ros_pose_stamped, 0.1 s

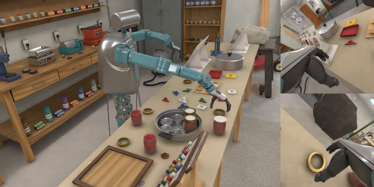R 680 -422 48, 0 0 -100, 87 -49 0, 88, tips 15 -5 124, 24 98 125, 7 99 125. L 499 321 169, 0 0 -100, -86 -50 0, 77, tips 15 -1 124, 24 -92 126, 6 -92 126. Base. Camera 238 -1698 818, -5 90 -44, 100 1 -8
right_pose: {position: {x: 0.6797, y: -0.4221, z: 0.0485}, orientation: {x: -0.862, y: -0.507, z: -0.001, w: 0.002}}
right_gripper: {position: 0.0885}
right_thumb: {thumb_x: 0.0150, thumb_y: -0.0050, thumb_z: 0.1241}
right_index: {index_x: 0.0239, index_y: 0.0984, index_z: 0.1255}
right_middle: {middle_x: 0.0067, middle_y: 0.0986, middle_z: 0.1253}
left_pose: {position: {x: 0.4993, y: 0.3206, z: 0.1693}, orientation: {x: 0.867, y: -0.498, z: 0.001, w: 0.002}}
left_gripper: {position: 0.0768}
left_thumb: {thumb_x: 0.0148, thumb_y: -0.0007, thumb_z: 0.1243}
left_index: {index_x: 0.0239, index_y: -0.0924, index_z: 0.1256}
left_middle: {middle_x: 0.0063, middle_y: -0.0924, middle_z: 0.1255}
base: {forward: 0.0000, left: 0.0000, turn_left: 0.000}

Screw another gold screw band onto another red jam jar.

right_pose: {position: {x: 0.6808, y: -0.4191, z: 0.0461}, orientation: {x: -0.862, y: -0.507, z: -0.001, w: 0.001}}
right_gripper: {position: 0.0884}
right_thumb: {thumb_x: 0.0150, thumb_y: -0.0050, thumb_z: 0.1242}
right_index: {index_x: 0.0238, index_y: 0.0979, index_z: 0.1255}
right_middle: {middle_x: 0.0066, middle_y: 0.0988, middle_z: 0.1253}
left_pose: {position: {x: 0.4993, y: 0.3206, z: 0.1693}, orientation: {x: 0.867, y: -0.498, z: 0.000, w: 0.001}}
left_gripper: {position: 0.0772}
left_thumb: {thumb_x: 0.0149, thumb_y: -0.0002, thumb_z: 0.1242}
left_index: {index_x: 0.0239, index_y: -0.0926, index_z: 0.1256}
left_middle: {middle_x: 0.0062, middle_y: -0.0923, middle_z: 0.1255}
base: {forward: 0.0000, left: -0.0001, turn_left: 0.000}
